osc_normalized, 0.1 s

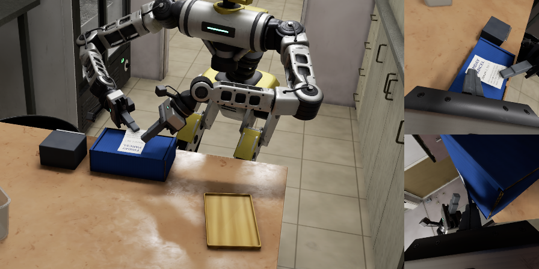R 464 -84 749, 42 87 -27, -36 -11 -92, 0. L 523 -10 772, 40 -58 -71, -82 -57 0, 0. Base. Camera 1663 689 1518, -80 -37 -48, -45 89 6

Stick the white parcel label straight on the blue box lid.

[0.000, 0.000, 0.000, 0.000, 0.000, 0.000, 1.00, 0.016, -0.065, -0.045, 0.002, 0.001, 0.005, 0.99, 0.000, 0.000, 0.000]
